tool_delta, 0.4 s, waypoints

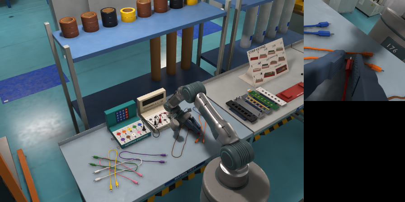R 260 1318 1310, 69 42 -59, -57 -18 -80, 19. Base. Camera 1347, -2 63 78, 100 3 0

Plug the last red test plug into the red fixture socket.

R491500511501500500496 B500500500
